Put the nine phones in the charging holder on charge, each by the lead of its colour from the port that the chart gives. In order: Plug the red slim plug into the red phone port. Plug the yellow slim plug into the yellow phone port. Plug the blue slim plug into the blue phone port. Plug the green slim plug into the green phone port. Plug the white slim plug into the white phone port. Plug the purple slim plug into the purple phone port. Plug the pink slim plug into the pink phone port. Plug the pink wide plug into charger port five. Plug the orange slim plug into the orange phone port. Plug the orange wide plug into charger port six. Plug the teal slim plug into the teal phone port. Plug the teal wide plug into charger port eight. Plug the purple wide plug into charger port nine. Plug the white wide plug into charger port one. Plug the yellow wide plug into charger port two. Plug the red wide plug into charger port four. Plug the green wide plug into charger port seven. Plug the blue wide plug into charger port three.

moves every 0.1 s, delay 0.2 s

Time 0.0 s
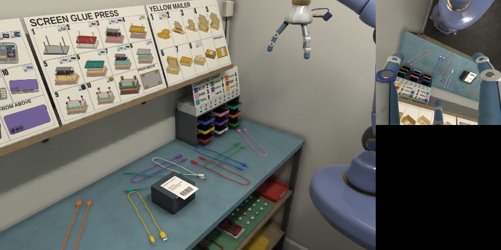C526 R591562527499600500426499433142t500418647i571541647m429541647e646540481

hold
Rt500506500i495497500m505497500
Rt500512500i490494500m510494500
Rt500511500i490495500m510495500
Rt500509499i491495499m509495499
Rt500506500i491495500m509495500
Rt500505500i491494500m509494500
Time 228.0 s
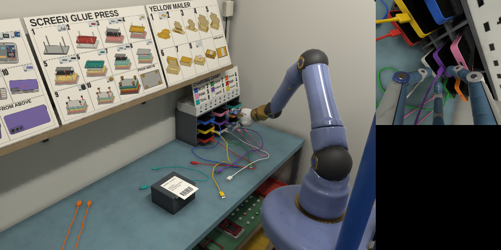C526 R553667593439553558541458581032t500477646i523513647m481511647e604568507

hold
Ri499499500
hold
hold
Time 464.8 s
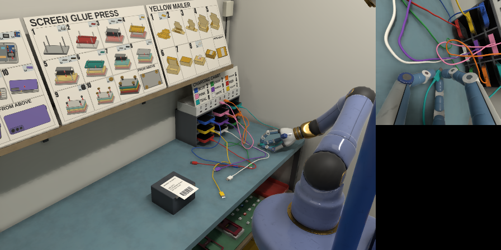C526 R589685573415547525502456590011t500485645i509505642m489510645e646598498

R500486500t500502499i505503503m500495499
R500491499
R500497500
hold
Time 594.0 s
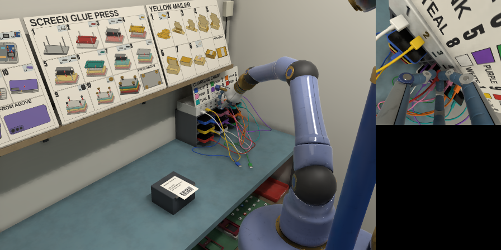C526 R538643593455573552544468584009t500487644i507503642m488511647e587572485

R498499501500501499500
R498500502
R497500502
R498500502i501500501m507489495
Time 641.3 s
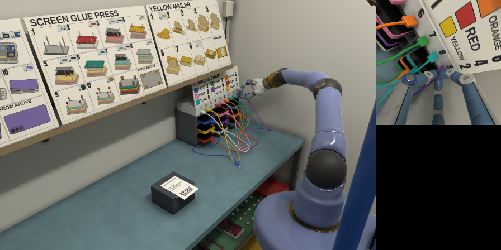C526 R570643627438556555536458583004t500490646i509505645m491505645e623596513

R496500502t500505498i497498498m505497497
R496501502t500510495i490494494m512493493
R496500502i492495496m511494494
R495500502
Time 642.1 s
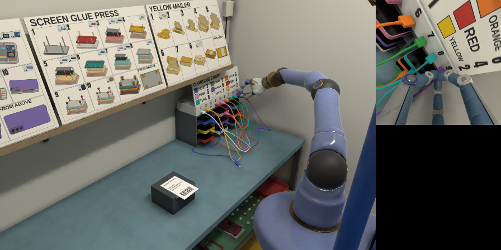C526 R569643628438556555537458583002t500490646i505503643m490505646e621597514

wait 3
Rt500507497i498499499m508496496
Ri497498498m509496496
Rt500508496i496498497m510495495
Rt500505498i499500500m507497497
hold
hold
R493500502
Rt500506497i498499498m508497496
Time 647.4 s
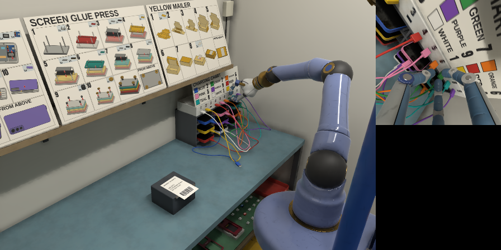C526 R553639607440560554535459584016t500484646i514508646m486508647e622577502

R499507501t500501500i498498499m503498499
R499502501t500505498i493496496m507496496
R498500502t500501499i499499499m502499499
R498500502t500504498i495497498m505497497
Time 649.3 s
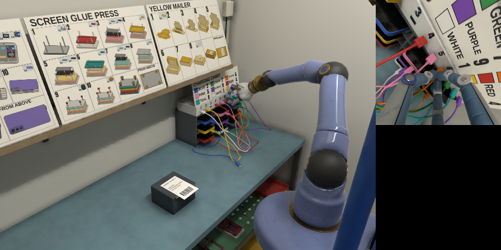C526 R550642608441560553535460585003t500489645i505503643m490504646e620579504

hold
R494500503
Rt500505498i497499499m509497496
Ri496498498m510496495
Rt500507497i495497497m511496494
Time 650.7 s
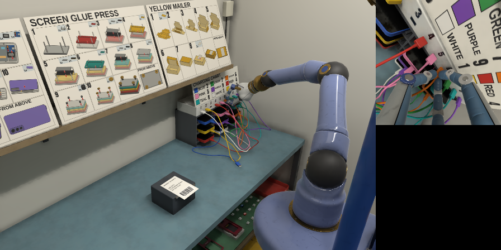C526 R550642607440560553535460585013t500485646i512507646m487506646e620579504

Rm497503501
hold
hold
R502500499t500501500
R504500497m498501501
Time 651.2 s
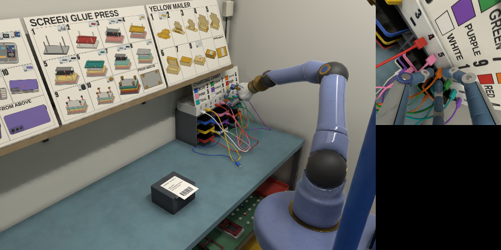C526 R550642607440560553535460585021t500481647i515509647m484510646e620579504

R505499496m498500501
R506500495
R506500495
R504500496
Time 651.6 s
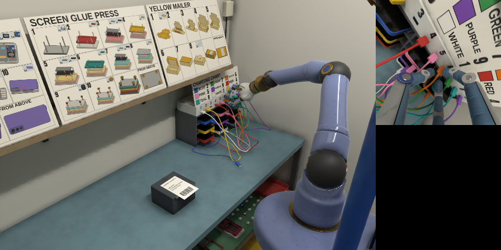C526 R553642606440560553535460585021t500482647i515509647m483510647e622578502

Rm501499500
hold
hold
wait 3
R501492499t500502500i499499500m502499500
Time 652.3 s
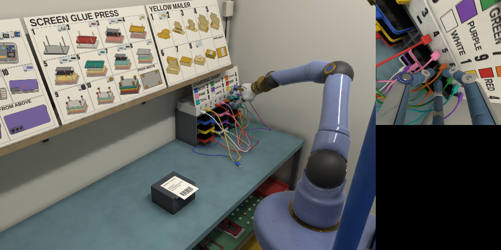C526 R553642605440560553535460585020t500482647i515509647m484509647e623577502

R500486497
R493486492499500499500
R485491488
R483501487499500499500
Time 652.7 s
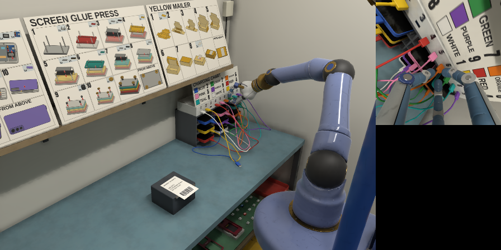C526 R552638603440560553535460585017t500484647i514508647m485508647e622574499

R486510490t500503500i497499500m504498500
R491513496t500502499i497499499m503498499
R496512500t500506497i493496496m508496496
R498507502t500501500i499499500m502499500
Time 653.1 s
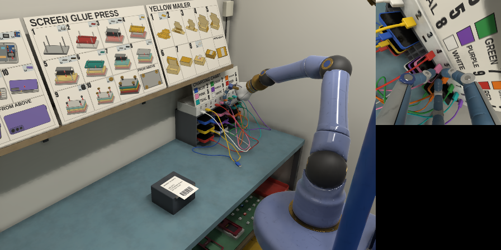C526 R546641599441561552534460585012t500486647i512507647m488507647e619573499

Rt500503499i496498498m505497498
R498500501t500506497i492496496m508495495
R497499502t500509495i488493493m512493492
R497499502t500506497i493496496m508495495
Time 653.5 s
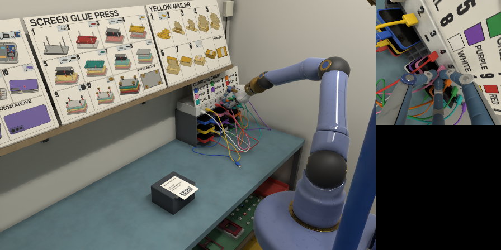C526 R545642600441561552534460585003t500490645i508505644m492504645e619574500

R496500502t500502499i498499499m504498498
R495501503
R494501504
R493501504t500504499i498499499m506498498
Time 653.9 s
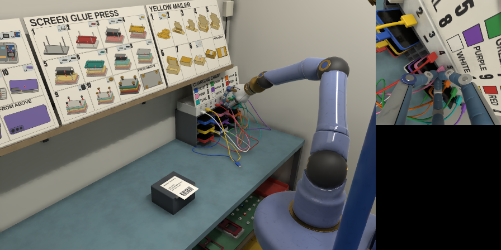C526 R545642600441562552534461585002t500489645i506504643m491504645e618574501

R493500503t500505498i497498499m508497497
Rt500506498i496498499m509497496
Rt500507497i495497497m510496494
Ri495497497m512496494
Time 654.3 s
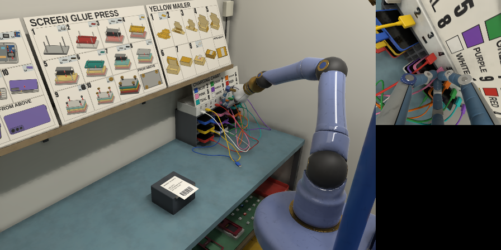C526 R544642601441562552534461585003t500489645i505503643m490504646e617574501

Rt500508496i494496496m513495493
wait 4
R497500501t500506498i496497498m510496495
R499500500t500505498i498498499m509497496
R500500500t500502499i501500500m505499497
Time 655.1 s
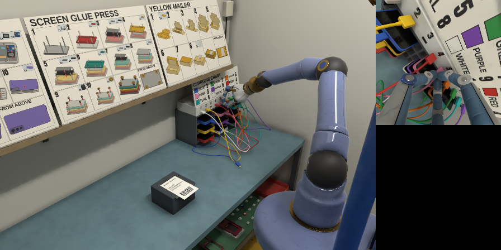C526 R544642601441562552534461585002t500490645i505503643m490504646e617574501

Rt500496501i506503502m499502500
Rt500493501i510505503m495504501
Rt500492501m494505501
Rt500494501m494505501
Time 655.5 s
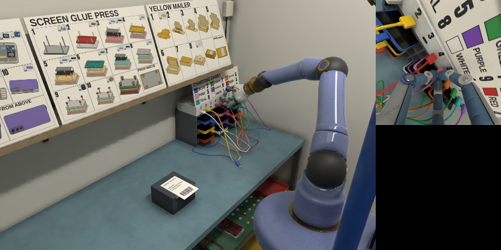C526 R544642601441562552534461585013t500485646i512507646m488506646e617574501

Rt500498501m495504501
hold
Rt500501500
hold
R501500499
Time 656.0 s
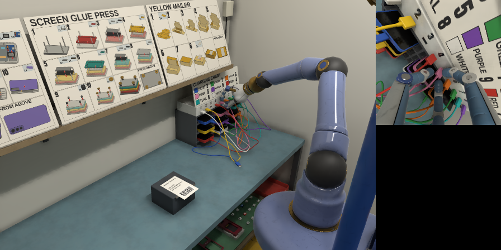C526 R544642601441561552534461585020t500482647i515509647m484510646e617574501

R504500497
R506499495m498501501
R506499495
R506500495
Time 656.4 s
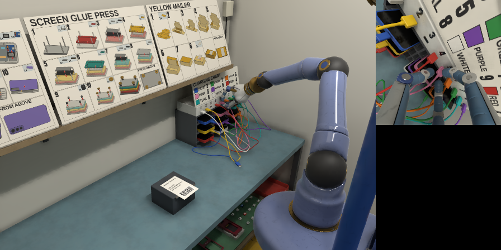C526 R546642599441561552534460585021t500482647i515509647m483510647e619573500

R504500496
Rm500499500
Rm501499500
hold
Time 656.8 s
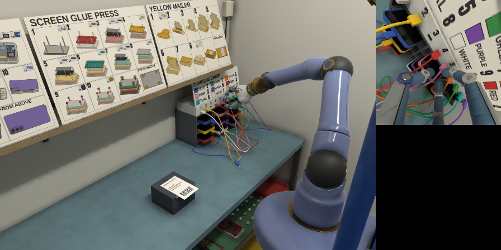C526 R547642598441561552534460585021t500482647i515509647m483510647e620573499

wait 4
R504493497t500497500i503502500m499501500
R508486493499500499500
R514482484497500497500t500498500i502501500
R519481478497500496500
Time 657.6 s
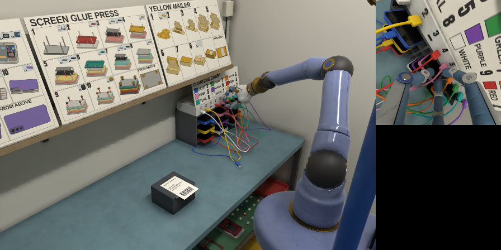C526 R548640597441562552534461585023t500480647i516510647m483510647e621570496

R519484477497500496500
R517489479496500496500
R512492484497500497500
R509494489498500498500
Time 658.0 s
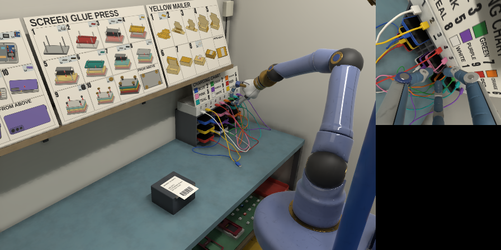C526 R556633588445567550532462587025t500479647i518510647m483510647e621561485

R505498494
hold
R500500500
hold
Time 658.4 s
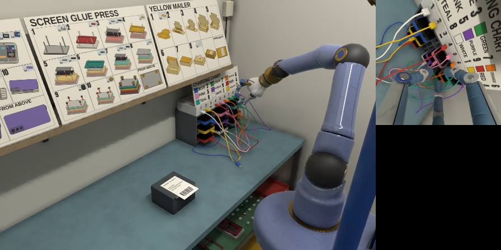C526 R559631584446569548532464588025t500479647i518510647m483510647e621559482

hold
B500508500
B500521500
B500532500
B500539500
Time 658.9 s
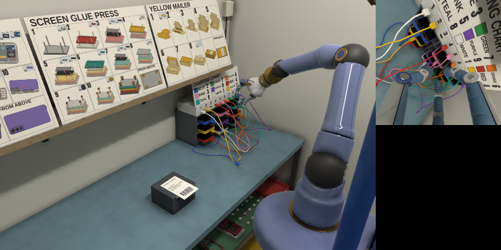C526 R556631581446569548532464588025t500479647i518510647m483510647e618559479

B500541500
B500538500
B500529500
B500516500
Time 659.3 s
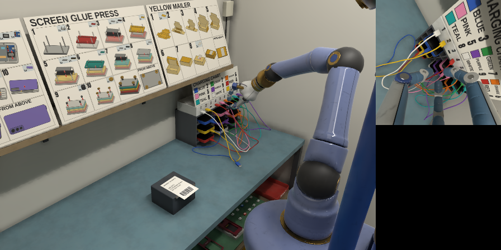C526 R546631569446569548531464588025t500479647i518510647m483510647e607559466

hold
hold
hold
R500500499500499500500
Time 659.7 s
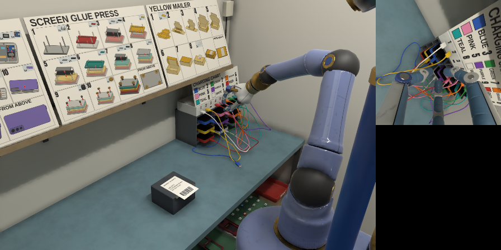C526 R542631565446569548532464588025t500479647i518510647m483510647e604559463

R503502495499493498500
R506504490497485496500
R509506484496477494500
R511509479495470492500
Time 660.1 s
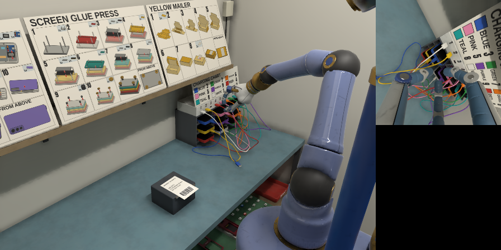C526 R543632562444572540520465591025t500479647i518510647m483510647e607561464

R513510477495467490500
R512510477497466489500
R511510476498466489500
R511511476499466489500
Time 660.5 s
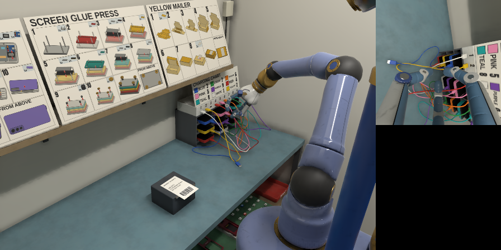C526 R548636553442580513478469593025t500479647i518510647m483510647e610567470

R511511476500467489500
R510511475502467489500e496505508
R508513479503466490500
R505516484504466491500
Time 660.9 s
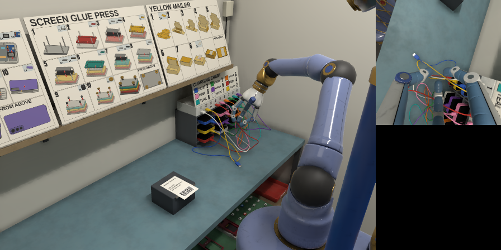C526 R553641541456589487432476569025t500479647i518510647m483510647e609570475

R499521491505466492500
R496524495505465493500
R494526498506466495500
R494526500506466496500
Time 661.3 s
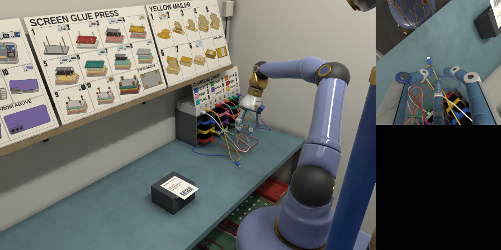C526 R554649535478595477404483524025t500479647i518510647m483510647e605574480

R494526500507466496500e493511511
R494527500508467498500
R495527499508467499500
R495525500507467500500
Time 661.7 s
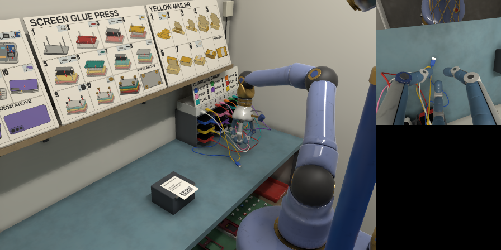C526 R552662535495598479405489471025t500479647i518510647m483510647e602579485

R496522500506471501500
R497519500506476501500
R498515500505481501500
R498510501503487501500e505505502
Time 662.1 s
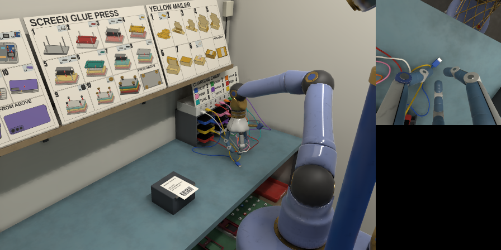C526 R550673535503599489429494430025t500479647i518510647m483510647e602581487

R499505500502494501500
R500501500
R500499500500500500500
hold
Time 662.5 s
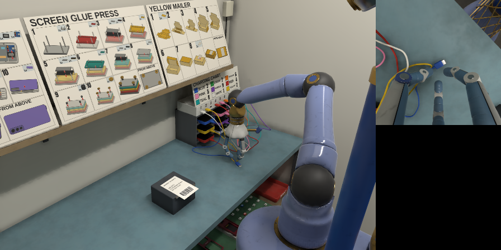C526 R550677535503600494442496419025t500479647i518510647m483510647e603583488

hold
hold
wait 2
R503504498502501501500
R506508496504503501500
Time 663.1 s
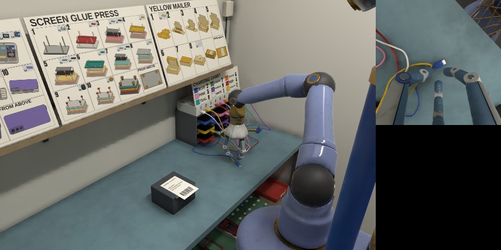C526 R550676535503600493442496419025t500479647i518510647m483510647e603583488

R505510496503503501500
R503511498502502501500
R502512499
R501511499
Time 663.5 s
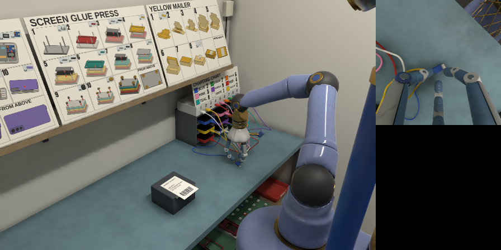C526 R552681534501600498439499421025t500479647i518510647m483510647e605582486

R500510500
R500508500
R500505500
hold
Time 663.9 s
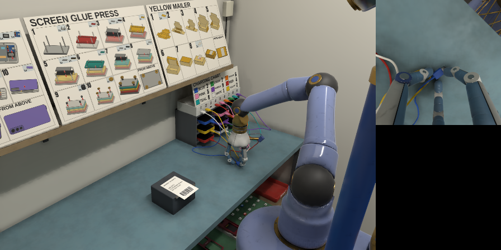C526 R552684534501600498439499421025t500479647i517510646m483510647e605583487

hold
Ri501501502
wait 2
R500503500t500504500i498499502m503498500
R501503499t500503499i500500501m504498498
R501503499t500505498i496498499m507496497
R501503499t500506498i496497498m506496497
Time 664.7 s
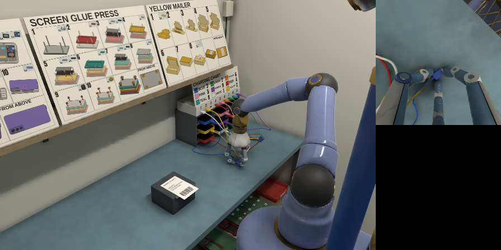C526 R552684533501600498439499421022t500481647i516510646m484509647e605583487

hold
hold
hold
Rt500504498
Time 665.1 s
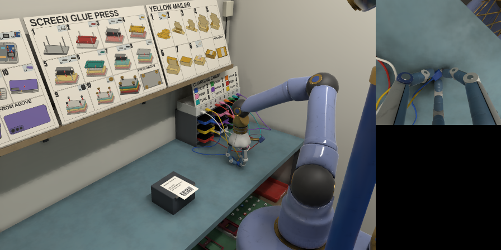C526 R552685533501600498439499421017t500482647i514509644m487508645e606583487

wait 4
Ri499500501
hold
hold
R500501500493502497500
R500500498486504495500
R500499491487509496500
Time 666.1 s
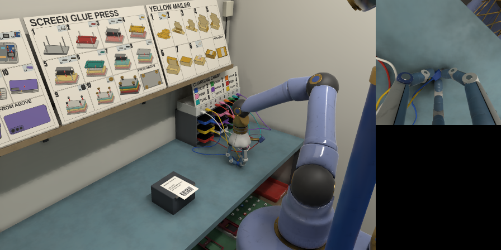C526 R553685533503600494438497422016t500482646i512508644m487508645e605584488

R503499483493514497500
R504499483497514498500t500503499i501500500m502497499e506496495
R503500487499511500500
R501500493499506500500
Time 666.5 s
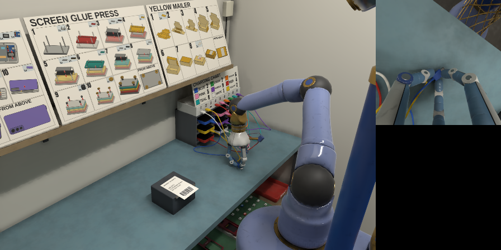C526 R553684528505598481426490433015t500483646i512508645m488509645e604586489

R500499497499502500500
hold
hold
hold
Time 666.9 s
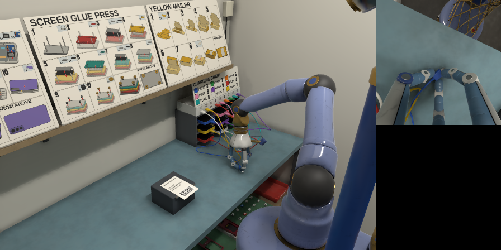C526 R554684525503598479421490439016t500483646i513508645m487509646e605585488

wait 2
R498500492501509500500
R496500483501518500500
R494500476500525500500
R492500473500529500500
